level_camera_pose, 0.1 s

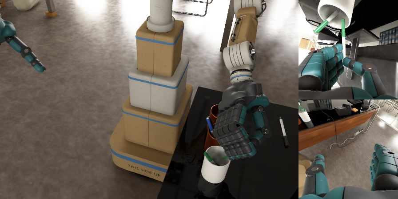R -448 496 675, 33 64 -70, -85 -13 -52, 156, tips 0 -96 181, 43 93 184, 14 93 184, -14 93 184, -43 93 184. L 259 556 420, 0 49 -87, 97 20 11, 0, tips 0 -5 170, 43 -27 185, 14 -27 185, -14 -27 185, -43 -27 185. Camera 744, 0 68 74, 100 0 0
R388624419533564430415487448156t500500500i500500500m500500500r500500500l500500500 L565639355500549413597520511000t500500500i500500500m500500500r500500500l500500500

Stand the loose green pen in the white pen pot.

L564644358501549413597520512000t500481485i500514496m500514496r500514496l500514496
